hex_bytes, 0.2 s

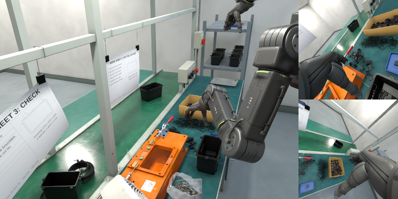R 371 157 1079, 0 100 0, -36 0 93, 81, tips 13 -10 103, 18 89 104, 3 90 105, -11 90 102, -24 88 86. L 211 548 955, 2 100 5, 60 3 -80, 81, tips 13 10 103, 18 -89 104, 3 -90 105, -10 -90 102, -24 -88 86. Camera 1502, -1 41 91, 100 3 0

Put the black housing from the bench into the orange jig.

8008008008008008000008008008008008008008008008008008008008008008008229738B17E27D5672000800800800800800800800800800800800800800800800
